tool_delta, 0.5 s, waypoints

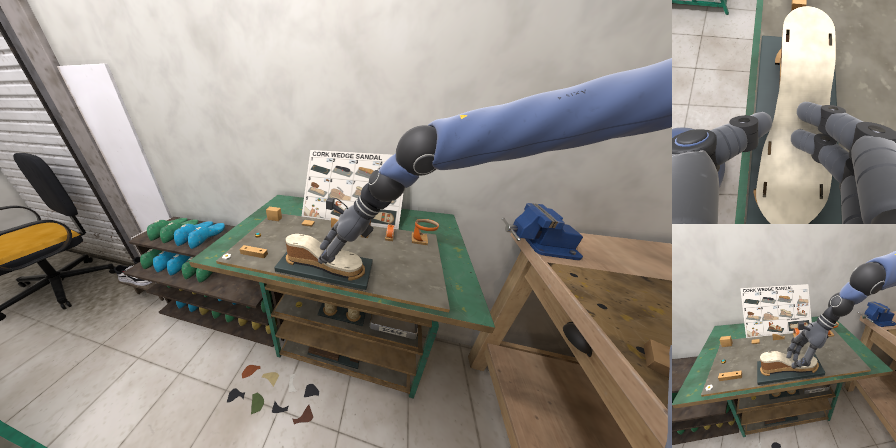R -28 386 511, -52 83 18, 29 -3 96, 22, tips 0 -24 176, 15 22 178, -15 18 175. Base. Head -9 30. Camera 475, 0 50 87, 100 0 0

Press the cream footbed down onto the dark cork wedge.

R510499483502501501507t500500500i500500500m500515508 B500500500 E501501
